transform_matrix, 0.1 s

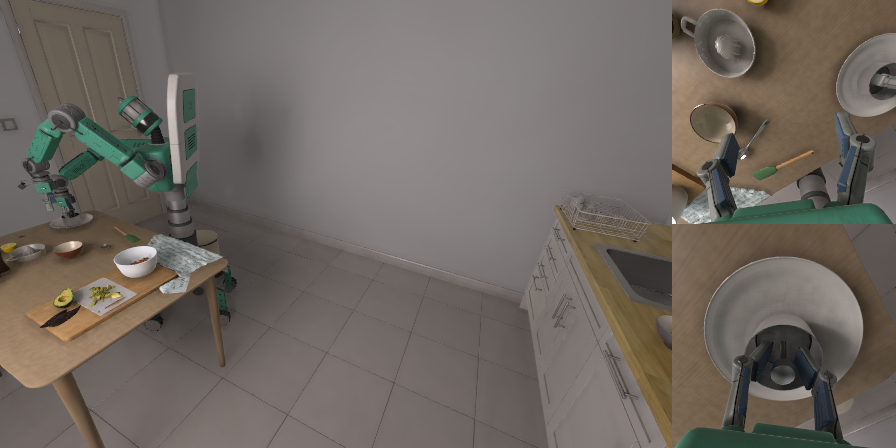R 583 48 783, 0 0 -100, 0 -100 0, 29. L 501 269 943, 0 0 -100, 42 -91 0, 104. Base. Camera -631 1891 1619, -18 -88 -44, -98 17 6
right matrix: 1.000 0.004 -0.002 0.583 0.004 -1.000 -0.001 0.048 -0.002 0.001 -1.000 0.783; gripper: 0.029
left matrix: 0.907 0.421 -0.003 0.501 0.421 -0.907 -0.002 0.269 -0.004 0.001 -1.000 0.943; gripper: 0.104
base: 0.000 0.000 0.000

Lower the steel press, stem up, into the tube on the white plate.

right matrix: 1.000 0.004 -0.002 0.582 0.004 -1.000 0.000 0.049 -0.002 0.000 -1.000 0.809
left matrix: 0.907 0.421 -0.003 0.501 0.421 -0.907 -0.003 0.268 -0.004 0.001 -1.000 0.943
